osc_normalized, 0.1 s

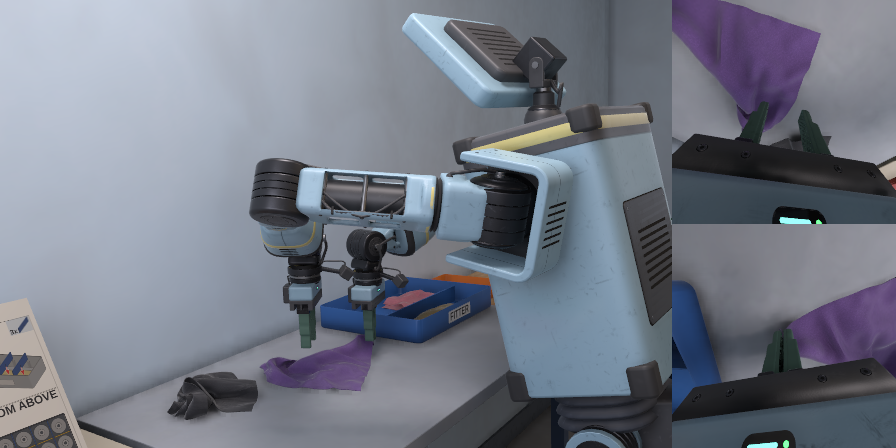R 466 -24 51, 0 1 -100, -31 95 1, 2. L 473 184 99, 0 0 -100, -48 87 0, 43. Base. Camera -459 1270 534, 61 -78 -14, -79 -61 -5

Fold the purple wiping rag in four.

[0.000, 0.000, 0.000, 0.000, 0.000, 0.000, 1.00, -0.071, -0.017, -0.014, 0.000, -0.001, -0.019, 0.21, 0.000, 0.000, 0.000]
